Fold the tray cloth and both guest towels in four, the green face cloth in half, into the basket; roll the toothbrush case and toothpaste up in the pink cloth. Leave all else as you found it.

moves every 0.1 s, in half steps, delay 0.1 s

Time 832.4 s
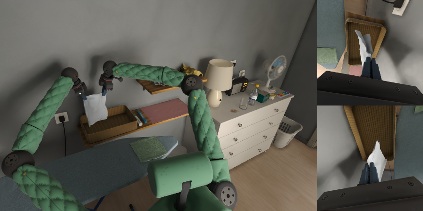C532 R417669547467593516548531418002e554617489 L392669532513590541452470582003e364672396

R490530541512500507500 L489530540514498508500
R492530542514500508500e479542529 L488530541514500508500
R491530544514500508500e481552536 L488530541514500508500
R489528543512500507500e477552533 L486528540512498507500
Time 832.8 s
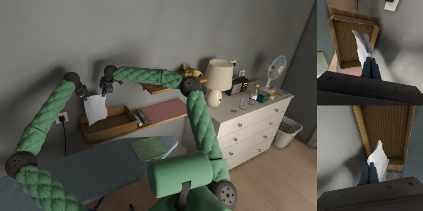C532 R414676556462589524546541421002e553621492 L389676541508587549454460579003e365676399

R486528543512500507500 L483528540512498507500
R483526540512500507500 L480526538512500507500
R482524539512502507500 L479524537512500507500e511522524
R482522539512502507500 L479522537512500507500
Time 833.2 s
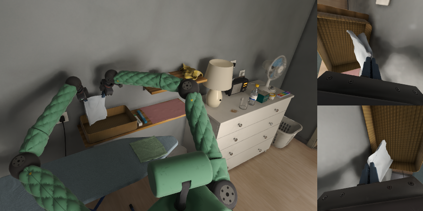C532 R409684566457584532543551426002e550628496 L385684552503582557457450575003e365681402

R484520536511500506500 L481518533509498507500
R486516530509500505500 L484518530508498506500
R493512522508500503500 L489512520506500505500
R497506513506500502500 L491506511505500504500
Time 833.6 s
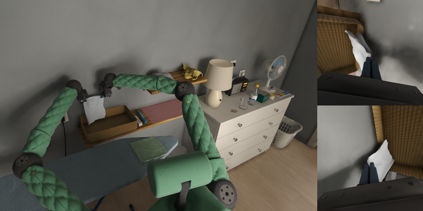C532 R405688574454580538541557429002e546632498 L380689559500578562459443571003e366684404

R501500506
L501496498
hold
hold
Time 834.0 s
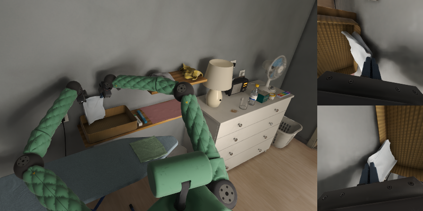C532 R404689575453579539541559430002e546632498 L380689560499577564460442570003e367684405

hold
hold
hold
hold
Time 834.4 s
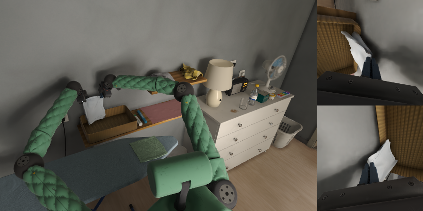C532 R404689575453579539541559430002e545632498 L380690561499577564460442570003e367684405

hold
hold
hold
hold
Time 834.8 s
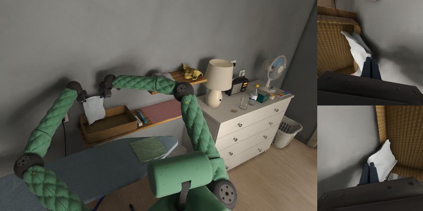C532 R404689575453579539541559430002e545632498 L380690560499577564460442570003e367684405

hold
R504498501503500502500 L501498498503498500500
R502502504505500504500e488532518 L500500500506498502500
R502508504509500505500e490536523 L499506502509500505500
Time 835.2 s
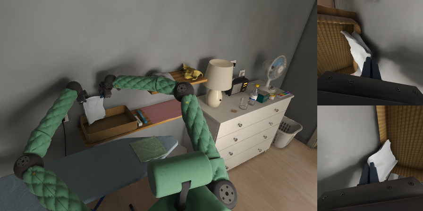C532 R404690575452578541540560431002e546633498 L379690561499576565460440569003e366685404

R502514504511500506500e492534519 L502512501511500506500
R506518492 L506520492
R512520482500500500500 L512520482
R520520472496500499500 L518522471496500499500
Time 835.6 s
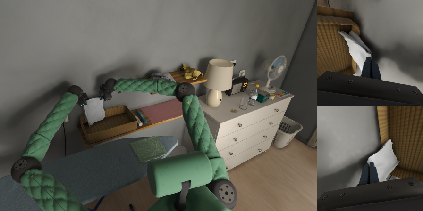C532 R405694574450575544539564434002e549634500 L380694560497573569461436566003e363688401

R523524467492500497500 L522524466491500495500
R523526467491500495500 L523526467489500494500e499512502
R522528469489500494500 L521528468489500494500
R519530469489500494500 L519528469489500494500
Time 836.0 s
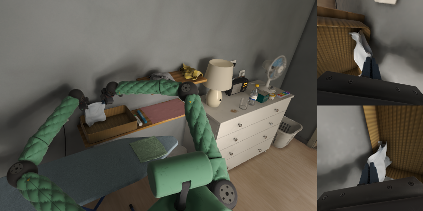C532 R409700568453579539541559430002e552633500 L384701553499577564459442570003e361690397

R519530469491500493500 L519530469489500494500
R520532472491500493500 L518530471489500494500
R520530472489500494500 L520530472489500494500
R521532471489500494500 L520532472489500494500
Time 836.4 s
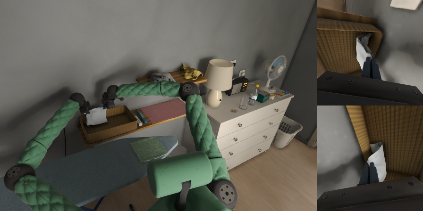C532 R411707562456583534543552426002e554634501 L387707548503581558456448574003e359692395

R520530472489500494500 L520530472489500494500
R520530472489500494500 L518530471489500494500e500514503
R518532471488500493500 L518530471489500494500
R520532472486500492500 L520530472488502493500
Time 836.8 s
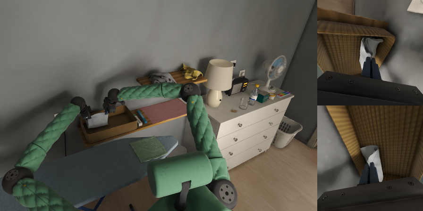C532 R415715556460588527545544422002e556636503 L391715542506585552454456577003e358694393

R520532472486500492500 L520532472483500492500
R520532472483500492500 L520534472482500491500
R520532472482500491500 L518534471483500492500
R518532474485500490500 L517532472485500490500
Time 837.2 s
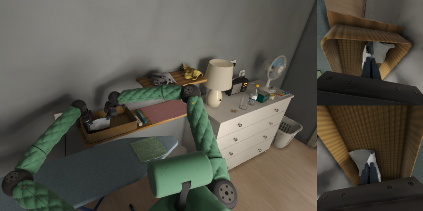C532 R419722550466593516548532418002e556639505 L394722536512590542452469582003e357697392

R518534471485500490500 L518532471483500489500
R518532471483500489500 L518532471482500491500
R520530472482500491500e480532512 L520532472483502492500e507516513
R521530471483500492500e480536515 L521530471485502490500e506516512
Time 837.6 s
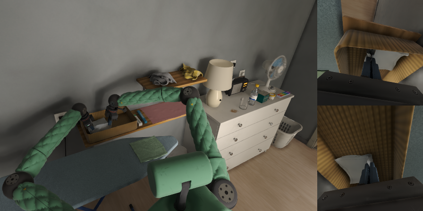C532 R423731544474596503550516415002e556644507 L398731529520594529450484585003e357701392

R519528469485500490500 L519526469485500490500
R518526471485500490500 L518524471483500492500
R517520475486500492500 L516522477485500493500
R514516483491500495500 L514516483491500495500
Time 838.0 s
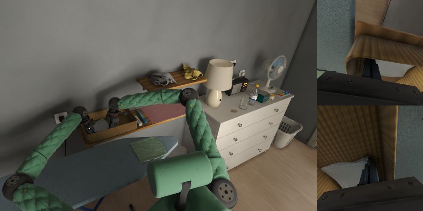C532 R426737538480598493550505414002e556647509 L401737524525595519450496586003e356703391

R509508489494500498500 L509508489495500496500
hold
hold
hold
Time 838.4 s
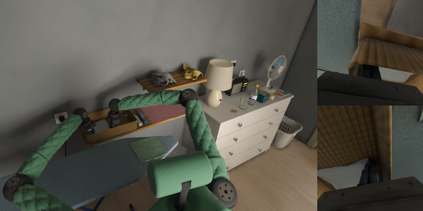C532 R427739536481598490550501414002e556649510 L402739522528595516449500586003e356705391

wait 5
R503498500500500500510 L503496500500500500510
R502498501500500500507 L503496500500500500507
R502498501500500500511 L502496501500500500514
R502496501 L500496503
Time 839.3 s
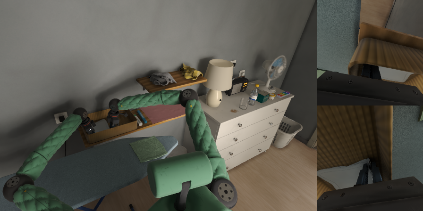C532 R427739537481598490550501414012e556649510 L402739522528595517449500586011e356705391

R502494504500500500509 L500494503499500502509
R503486502 L498488499
R504480501 L498480496500500500500
R507470501 L495472493
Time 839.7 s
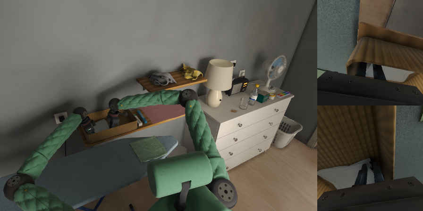C532 R426738537482598490550500414018e555649510 L402738523527595516449500586018e357704392

R509464502 L495466493
R510462503500502500500 L493464492499500502500
R514462501501504498506 L495462491498498503506e507482513
R520462498502510494500 L497460485494494508500e507472511
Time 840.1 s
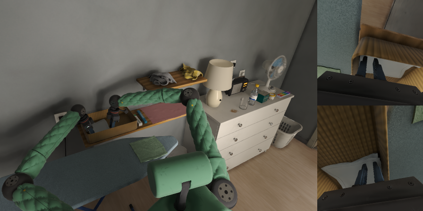C532 R428731538482598490550500413018e558645508 L400731521527595516449500586018e356700391

R525458494503516490511 L498458480492492514511e508468512
R529456492504520488500 L499456476489490517500e512464517
R532458492506522487506 L501456473488490516505
R532456492506524487500 L501456473486488517500
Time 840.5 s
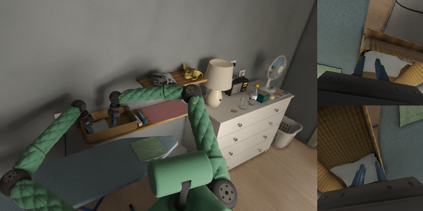C532 R433722537488599495538500408035e559636504 L399722517517598511444501583034e357691391

R532456492504524485505 L498456473488488518506
R530460491503522487500 L499456476489490517500
R526464493504518488500 L500462477489492514500
R519474495503512492500 L502474484491494511500
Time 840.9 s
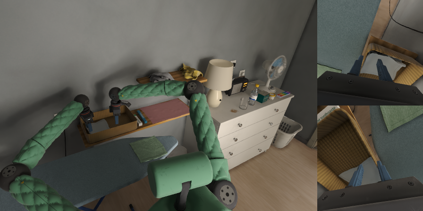C532 R438715536496600498524499403040e559629499 L398715512505600504438500578040e358685391

R511486496501506496500 L502484491495496506500
R506496499
R503498500500502500500
hold
